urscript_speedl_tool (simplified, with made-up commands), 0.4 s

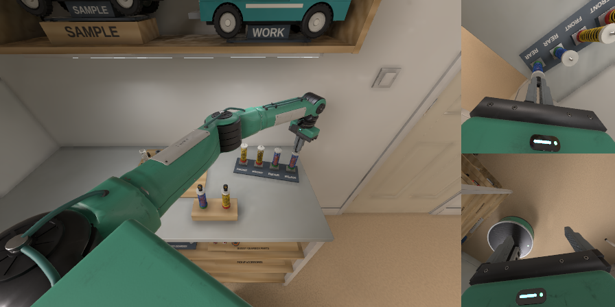R 549 514 6, 0 100 0, 86 0 -51, 110. L 299 497 599, 0 100 0, -55 0 84, 7. Base. Head 31 41. Camera 659, 0 66 75, 100 0 0

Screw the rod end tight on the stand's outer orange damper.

right: speedl(in_tool([0.000, 0.000, 0.000, 0.00, 0.00, 0.00]), a=5)
right: rq_move(0)
left: speedl(in_tool([0.001, -0.001, 0.002, 0.00, 0.00, 2.23]), a=5)
left: rq_move(255)
set_base([0.000, 0.000, 0.000])
set_head([0.00, 0.00])
